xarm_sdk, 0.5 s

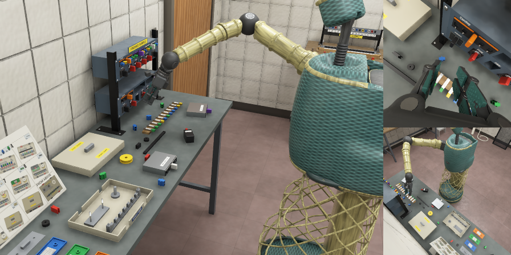R 915 -14 1052, 43 17 -88, 37 -93 0, 38. Base. Camera 83 1638 1851, 30 -83 -46, -93 -35 4
arm.set_servo_cartesian([915.0, -14.3, 1052.1, 179.7, -27.8, 22.1])
arm.set_gripper_position(287)
base.move(0.0, 0.0, 0.0)

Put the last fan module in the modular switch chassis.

arm.set_servo_cartesian([875.0, -18.7, 1033.8, 180.4, -26.1, 42.4])
